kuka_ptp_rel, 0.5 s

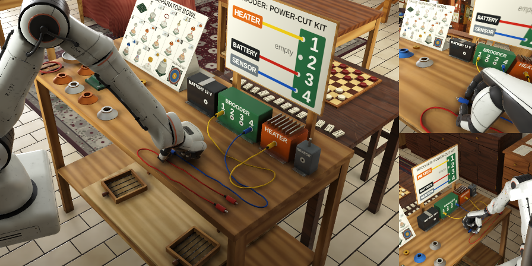R joints 7 26 122 69 44 -107, 561 118 -3, -18 37 -91, 89 45 1, 10, tips 25 44 154, 25 89 156, 9 61 105, -14 57 94, -30 55 84. Torso joints 506. Base. Camera 235 -1037 951, 27 76 -59, 94 -34 0

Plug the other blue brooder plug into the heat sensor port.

PTP_REL {A1 0.09, A2 -0.17, A3 0.06, A4 -0.21, A5 0.08, A6 0.13}
GRIP(0.4)
SET_thumb({thumb_x -0.6, thumb_y 4.7, thumb_z 0.1})
SET_index({index_x 0.8, index_y -7.4, index_z 0.1})
